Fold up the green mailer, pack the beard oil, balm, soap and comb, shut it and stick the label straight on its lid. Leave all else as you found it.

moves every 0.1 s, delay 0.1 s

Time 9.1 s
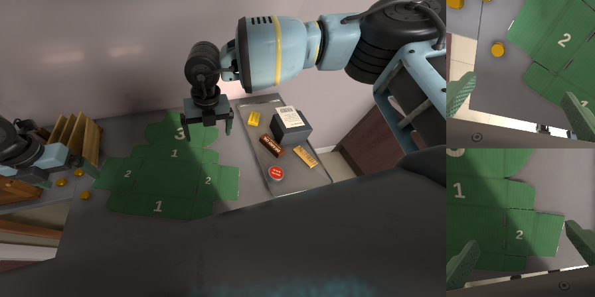C556 R487603329495600496598505520110e564533320 L397609294501600500597499525110e372508238 E486556

R482503476487510508500
R479501473485512509500e501512501
R476498469482515510500e502513501
R474494466479518511500e504517501
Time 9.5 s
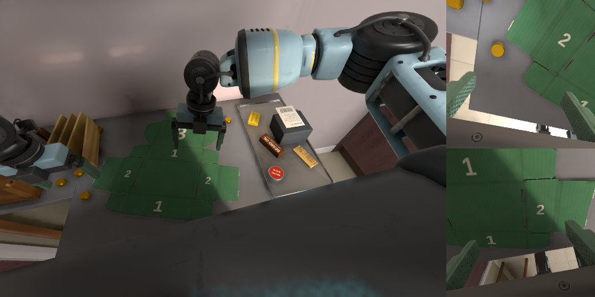C556 R477603316478594475597522497110e565539320 L397609294501600500597499525110e372508238 E486556

R472490466475519510500e504521500
R470484467472521510500
R469479468468523509500
R470473471465525508500
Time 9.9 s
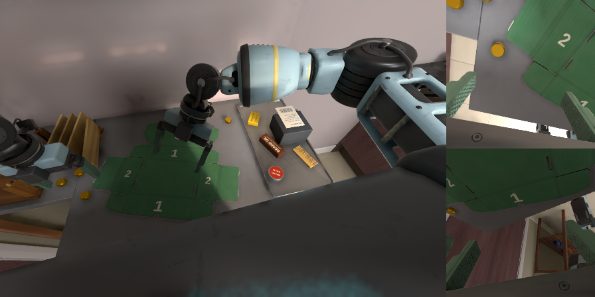C556 R465597302453573450586526456110e566549320 L397610294501600500597499525110e372508239 E486556

R470466477461526506500 L500500500
R472462485457526504500
R475459495453526503500
R479458506450525502500
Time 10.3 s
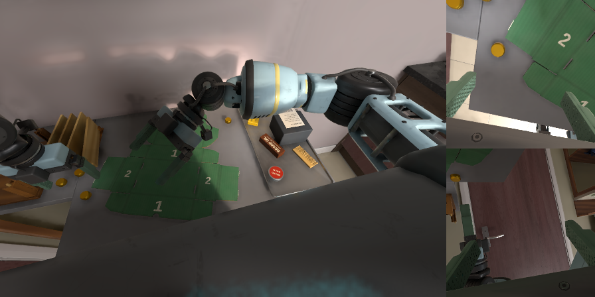C556 R452581295426532441559489420110e569562318 L397609294501600500597499525110e372508239 E486556

R483460517446524500500
R488463528443523498500
R492470537442522498500
R494479543444521498500
